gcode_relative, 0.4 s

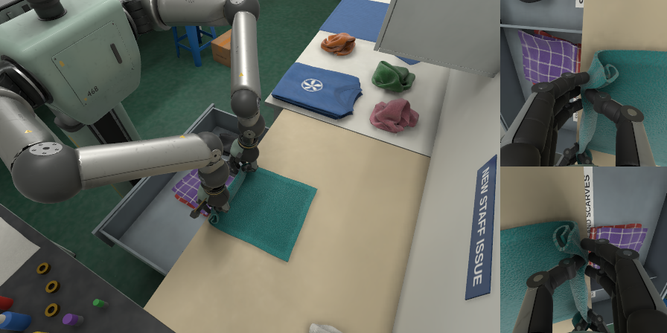R 507 -82 829, -19 3 -98, -98 0 19, 4, tips 0 -8 142, 23 5 144, 0 14 148, -23 6 145. L 507 91 830, -21 -2 -98, 98 -1 -21, 4, tips 0 11 142, 23 -2 144, 0 -11 148, -23 -4 146. Base. Camera 832 -357 1592, -32 49 -81, 87 49 -4

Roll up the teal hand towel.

T1 G91 G1 X4.8 Y0.1 Z-5.1 A0.0 B8.2 C0.4 S0.0
T2 G91 G1 X5.3 Y-0.7 Z-4.5 A0.0 B7.8 C-0.2 S0.0
